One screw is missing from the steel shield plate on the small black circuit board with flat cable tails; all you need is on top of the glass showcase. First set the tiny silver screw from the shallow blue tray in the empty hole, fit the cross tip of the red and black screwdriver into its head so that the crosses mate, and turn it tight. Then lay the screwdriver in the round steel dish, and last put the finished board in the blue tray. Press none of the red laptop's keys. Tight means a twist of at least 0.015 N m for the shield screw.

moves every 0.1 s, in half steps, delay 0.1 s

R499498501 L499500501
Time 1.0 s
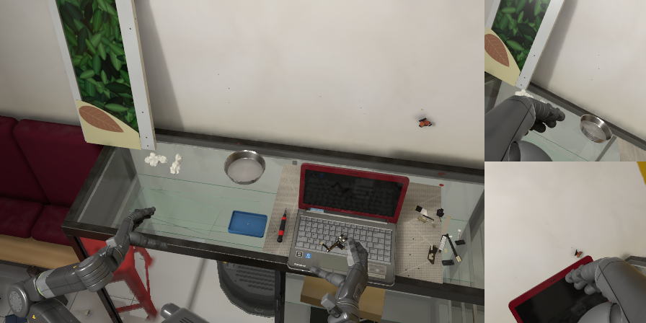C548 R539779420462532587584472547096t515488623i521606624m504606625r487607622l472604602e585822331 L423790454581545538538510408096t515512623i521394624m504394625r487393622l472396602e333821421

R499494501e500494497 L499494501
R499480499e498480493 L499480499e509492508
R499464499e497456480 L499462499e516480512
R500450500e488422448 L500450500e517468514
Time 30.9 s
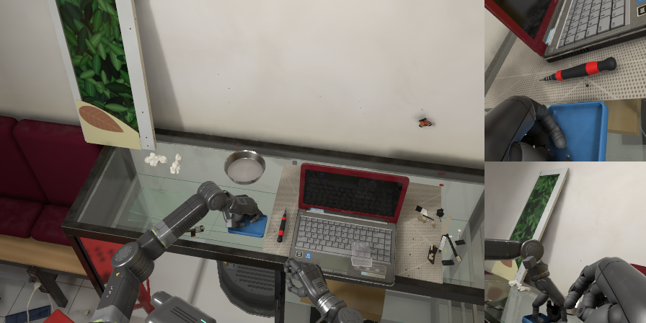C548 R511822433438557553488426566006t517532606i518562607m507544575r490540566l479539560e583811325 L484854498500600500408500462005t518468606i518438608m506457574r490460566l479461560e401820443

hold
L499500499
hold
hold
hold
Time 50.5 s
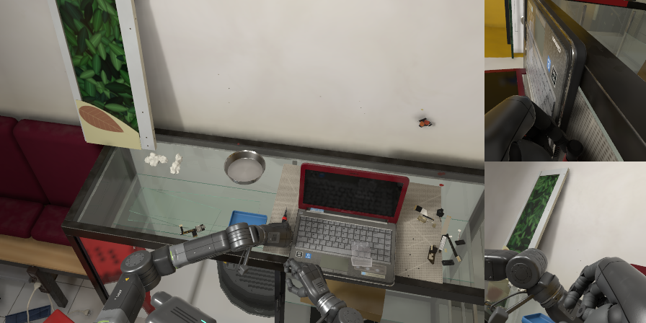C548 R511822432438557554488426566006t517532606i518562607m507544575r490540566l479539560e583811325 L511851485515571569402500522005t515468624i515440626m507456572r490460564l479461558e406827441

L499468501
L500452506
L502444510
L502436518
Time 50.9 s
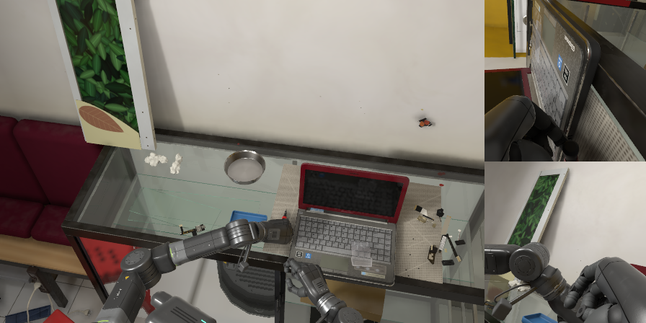C548 R511822432438557554488426566006t517532606i518562607m507544575r490540566l479539560e583811325 L511846485515571569402500522005t515468624i515440626m507456572r490460563l479461558e407824442

L502438524499498499500
L501444520492500500500
L498450514482500502500
L496444513472500504500
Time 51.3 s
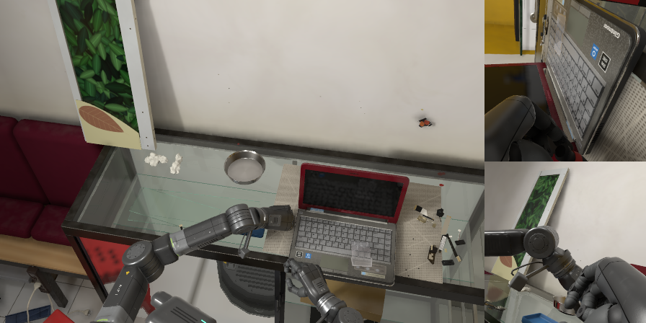C548 R511822432438557554488426566006t517532606i518562607m507544575r490540566l479539560e583811325 L512834489515572567402500522005t515468624i515440626m507456572r490460563l479461558e410817443

L495438514465500505500
L495436514462502505500e547422494
L491442513462502505500e548418490
L488446513461500504500e555416480
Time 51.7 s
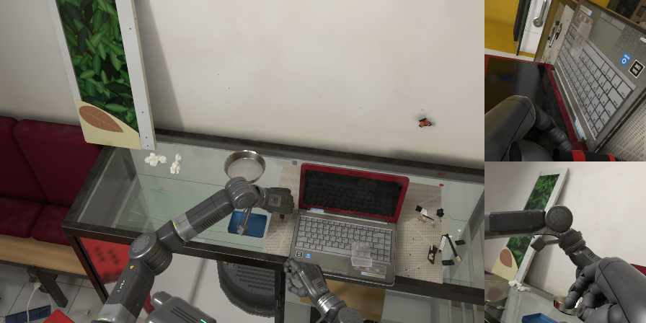C548 R511822432438557554488426566006t517532606i518562607m507544575r490540566l479539560e583811325 L512824492513586549402502522005t515468624i516440626m507456572r490460563l479461558e417805443

L485454510462500505500e567420467
L486462509469500504500e581422455
L489476503479500502500
L492488500e565456454
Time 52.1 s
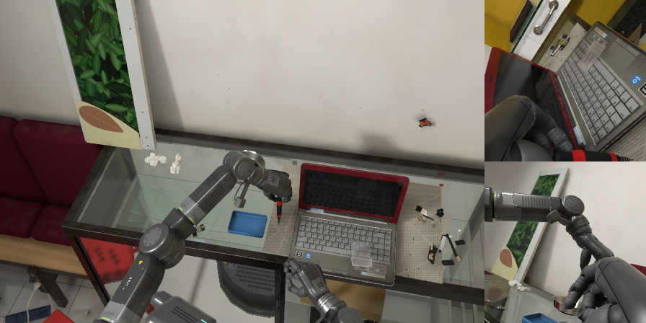C548 R511822433438557554488426566006t517532606i518562607m507544575r490540566l479539560e583811325 L510815494510596525403504522005t515468624i516440626m507456572r490460563l479461558e430788437

L491496497497500500500e537474472
L493498499e514490488
hold
hold
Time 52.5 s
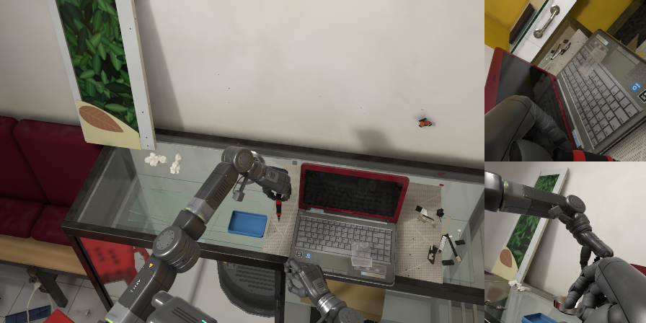C548 R511822432438557554488426566006t517532606i518562607m507544575r490540566l479539560e583811325 L509813494510597520403505522005t515468624i516440626m507456572r490460563l479461558e439782431

hold
hold
L492492500501492501500e463520531
L482494499501486501500t500494499i501505499m500500498r500499499l500499499e421538555
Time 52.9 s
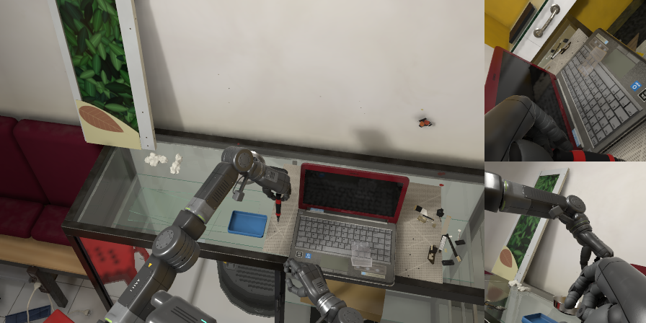C548 R511822432438557554488426566006t517532606i518562607m507544575r490540566l479539560e583811325 L509813494510597521403505522005t515468624i516440626m507456572r490460563l479461558e439782431

L473502497500484500500t500493498i501507498m500500497r500499498l500500498
L472500495500482500500m500500497r500500497l500500498
L463496495500470500500m500500497r500500497l500500498
L449494493501456501500m500500497r500500497l500499498e407506528
